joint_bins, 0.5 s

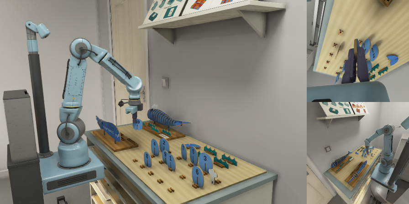R joints 30 5 21 129 -16 55 25, 386 -58 1006, -1 1 -100, 73 68 0, 4. Torso joints 482. Base. Camera -175 -1259 1362, 48 85 -19, 87 -50 -2

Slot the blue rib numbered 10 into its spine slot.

89 114 159 133 132 137 145 0 128 128 128 128
